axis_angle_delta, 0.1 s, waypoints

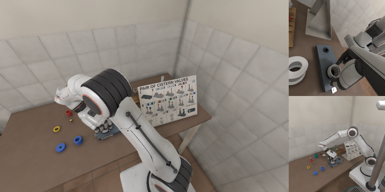R 471 211 62, 0 0 -100, -69 -73 0, 35, tips 22 28 177, 22 105 178, 9 64 89, -14 59 80, -31 59 73. Base. Camera 16 126 737, 64 -28 -71, -40 -92 0

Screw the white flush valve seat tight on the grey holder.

position: 0.0 -0.1 0.1; rotation: 0.00 0.00 1.00 36.9; gripper: 4.1; thumb: 0.0 -0.5 0.0; index: 0.0 0.5 0.0; middle: 0.0 -0.1 0.8; ring: 0.0 0.0 0.5; little: 0.1 -0.4 0.5
base: 0.0 0.0 0.0
